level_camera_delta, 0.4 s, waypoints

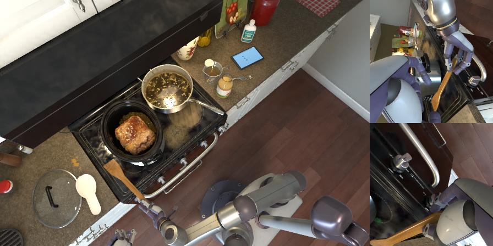R -206 1111 21, -82 8 57, 8 100 -3, 2, tips 17 41 136, 23 59 138, 5 60 138, -12 54 134. L -280 967 -115, -47 76 44, -68 0 -73, 25, tips 17 -19 117, 26 -84 117, 5 -37 98, -11 -31 88. Camera 1173, -1 93 36, 100 1 0

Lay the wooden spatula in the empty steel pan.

R535431466506500506498t504529486i498481492m500490495r500501500 L500500500500500500499t500500500i500500500m500500500r500500500
